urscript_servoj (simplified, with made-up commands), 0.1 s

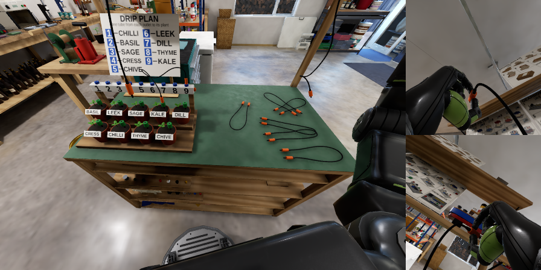R joints 80 55 -4 72 64 -48 -19, 571 -550 560, 95 -3 -31, 31 2 95, 2, tips 15 34 107, 19 55 108, 7 45 63, -10 43 56, -22 42 51. L joints 144 37 -95 77 26 -23 88, 536 132 775, 92 -38 0, 0 0 -100, 2, tips 18 -34 106, 19 -56 108, 6 -45 63, -11 -43 56, -22 -42 50. Torso joints 376. Base. Camera 99 -18 493, 65 -14 -74, -21 -98 0
right: servoj([1.3910, 0.9528, -0.0615, 1.2484, 1.1252, -0.8366, -0.3323])
right: rq_move(251)
right: set_thumb([0.015, 0.034, 0.107])
right: set_index([0.019, 0.055, 0.108])
right: set_middle([0.007, 0.045, 0.063])
right: set_ring([-0.010, 0.043, 0.056])
right: set_little([-0.022, 0.042, 0.051])
left: servoj([2.5074, 0.6466, -1.6584, 1.3444, 0.4460, -0.4034, 1.5274])
left: rq_move(250)
left: set_thumb([0.018, -0.034, 0.106])
left: set_index([0.019, -0.056, 0.108])
left: set_middle([0.006, -0.045, 0.063])
left: set_ring([-0.011, -0.043, 0.056])
left: set_little([-0.022, -0.042, 0.050])
set_torso([0.376])
set_base([0.000, 0.000, 0.0000])

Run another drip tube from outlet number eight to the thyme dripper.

right: servoj([1.3539, 0.9093, -0.0984, 1.3921, 0.9664, -0.8439, -0.1320])
right: rq_move(255)
right: set_thumb([0.016, 0.045, 0.102])
right: set_index([0.022, 0.041, 0.097])
right: set_ring([-0.010, 0.044, 0.055])
left: rq_move(255)
left: set_thumb([0.018, -0.038, 0.104])
left: set_index([0.020, -0.050, 0.104])
left: set_little([-0.022, -0.042, 0.051])
set_base([0.000, 0.000, -0.0002])
